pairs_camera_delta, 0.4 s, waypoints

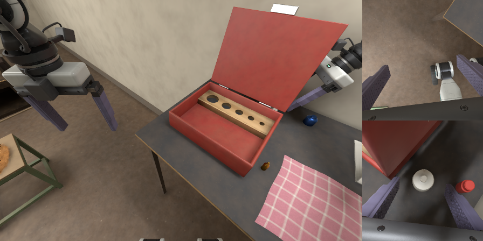R 406 -82 562, -49 51 71, 20 -73 66, 86. L -251 13 387, 0 67 74, 100 0 0, 128. Head 0 48. Camera 444, 0 -67 -74

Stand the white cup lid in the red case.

R: position x=-29 y=+28 z=+42 rotation rx=-0.1 ry=+0.0 rz=+0.0 grip=-12 | L: position x=+0 y=+0 z=+0 rotation rx=+0.0 ry=-0.1 rz=+0.0
